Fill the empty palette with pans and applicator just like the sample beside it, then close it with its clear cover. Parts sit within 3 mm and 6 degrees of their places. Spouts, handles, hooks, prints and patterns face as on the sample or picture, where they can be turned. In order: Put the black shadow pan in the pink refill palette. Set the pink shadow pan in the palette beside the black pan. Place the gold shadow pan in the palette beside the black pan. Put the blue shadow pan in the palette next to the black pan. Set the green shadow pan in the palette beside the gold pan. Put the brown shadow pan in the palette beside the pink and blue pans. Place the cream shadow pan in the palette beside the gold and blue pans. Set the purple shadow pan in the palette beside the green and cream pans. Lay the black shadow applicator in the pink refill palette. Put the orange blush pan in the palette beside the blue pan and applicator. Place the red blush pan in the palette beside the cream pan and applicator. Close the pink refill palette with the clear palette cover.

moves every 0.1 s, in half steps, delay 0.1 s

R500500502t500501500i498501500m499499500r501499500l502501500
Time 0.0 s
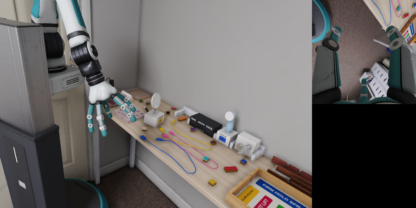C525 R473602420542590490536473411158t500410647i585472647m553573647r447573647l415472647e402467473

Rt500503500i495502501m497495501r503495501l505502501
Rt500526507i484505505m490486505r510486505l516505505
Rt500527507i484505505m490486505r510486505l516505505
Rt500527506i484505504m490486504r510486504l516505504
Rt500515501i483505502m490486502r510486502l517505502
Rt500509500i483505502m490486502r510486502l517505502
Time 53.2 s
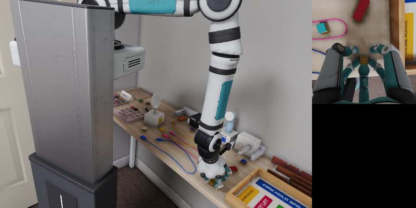C525 R573655410532591525476533409035t500463647i535488647m512516647r512483593l482494647e542496398

Rm498498499l502500500
Rm498497498l503500499
Rm497496498l504500499
Rm497496497l504501498
Rl505502498
Rm496498498l504504497
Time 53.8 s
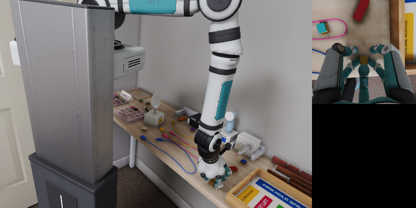C525 R573655410532591525476533409034t500463647i535488647m511514646r512483593l483493647e542496398

Rl504505497
R498498502
R497490504
R497480510
R492462529
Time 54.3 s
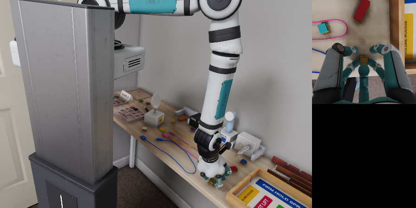C525 R573653410532591525476533409035t500463647i535488647m511515646r512483593l482495646e542496399

R487450551
R482442570498498502500
R479442582
R478446586500498502500
R478452584499500504500
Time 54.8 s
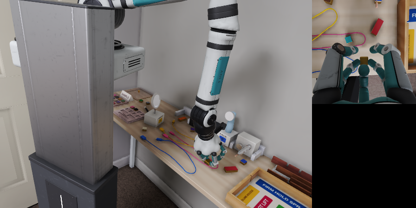C525 R569640426531592524476532408035t500463647i535488647m511515646r512483593l482495646e542482411

R479456580
R479458578500498502500
R479460576
R479460576500498502500
R478462574
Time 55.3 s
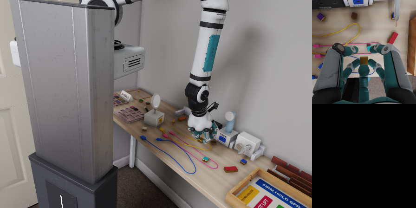C525 R564629448529593523476530408035t500463647i535488647m511515646r512483593l482495646e539470431

R478464574502498502500
R476466571
R474468571
R470472571
R466474570502498500500
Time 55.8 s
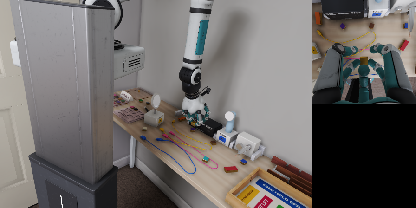C525 R558620468528593524477530408035t500463647i535488647m511515646r512483593l482495646e531461448

R464474568
R461472565502496500500
R461470565
R461472563502498500500
R459472563504498499500
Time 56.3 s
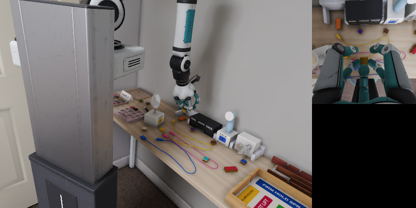C525 R548613486527593525478531407035t500463647i535488647m511515646r512483593l482495646e520454462

R459470563
R457470561502498500500
R457472561502498500500
R455472560502498500500
R451474560504498501500
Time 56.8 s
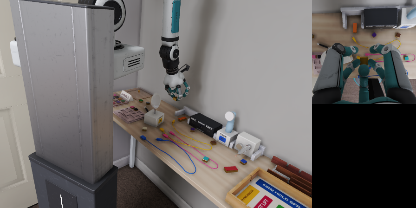C525 R537605503528592527480533408035t500463647i535488647m511515646r512483593l482495646e507448472

R450474558
R448476555502498500500
R448476553502498498500
R444480553502498500500
R442486553502498500500
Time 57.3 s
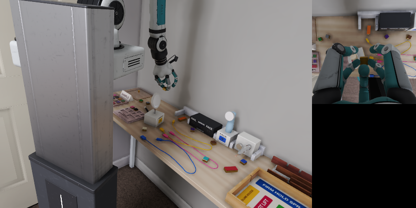C525 R523599519528592529482535408035t500463647i535488647m511515646r512483593l482495646e493444477

R440492552504498501500
R439502550
R437512550502498500500
R436532552502496500500
R437550548
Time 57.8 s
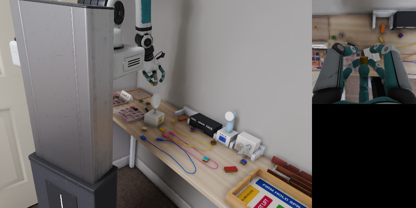C525 R507600534527591531483536408035t500463647i535488647m511515646r512483593l482495646e481445485

R448562541
R459568533502498500500
R468574526
R473576521
R480578515
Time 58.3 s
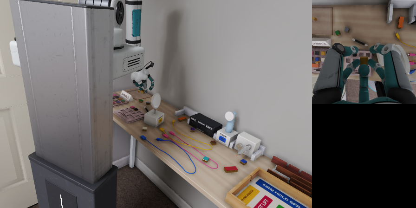C525 R494619544527591532484537408035t500463647i535488647m511515646r512483593l482495646e474460501

R484578512
R489580509500498502500
R491580507
R495572503
R496562501
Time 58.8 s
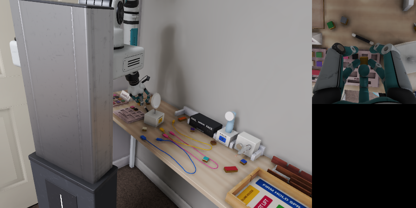C525 R491641548526591532485536408035t500463647i535488647m511515646r512483593l482495646e472481512

R498544498
R500528498
R502514498
R500506498
hold
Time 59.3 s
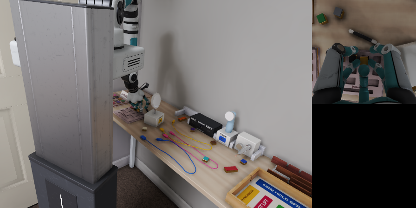C525 R490650548526591532485536408035t500463647i535488647m511515646r512483593l482495646e472492515

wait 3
R503498496
R503498494
R503498494
hold
hold
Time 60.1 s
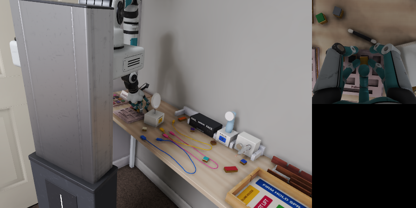C525 R490650548526591532485537408035t500463647i535488647m511515646r512483593l482495646e473492515

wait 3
R502500498502504500500
R502502498502506500500
R502504498500506502500
R502506498500506502500
R502506498500506500500
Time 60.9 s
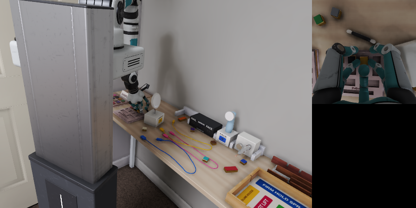C525 R491651548526591531481537409035t500463647i535488647m511515646r512483593l482495646e473493515

hold
R500500498500502500500
R501500496
hold
hold
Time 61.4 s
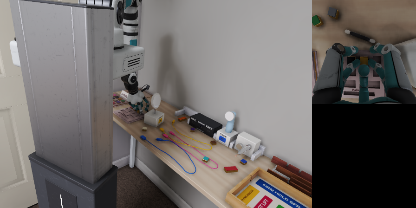C525 R491652548527591530479537409035t500463647i535488647m511515646r512483593l482495646e472494516

hold
Rm504506500l496499500
Rl495498500
Rl493498500
Rm504504500l498499500
Rm502502500l501500500
